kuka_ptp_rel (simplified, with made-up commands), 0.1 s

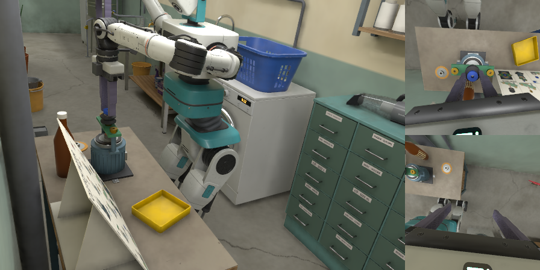R joints -17 131 54 102 136 -106 44, 340 -278 1206, 0 0 -100, 0 -100 0, 128. L joints 106 39 -93 105 104 -93 -102, 433 154 999, 0 0 -100, -20 98 0, 40. Torso joints 343. Base. Camera 699 1192 1432, -47 -77 -43, -87 48 11

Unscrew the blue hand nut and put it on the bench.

L: PTP_REL {A1 -0.46, A2 -0.05, A3 0.60, A4 -0.06, A5 -0.25, A6 -0.48, A7 -12.00}
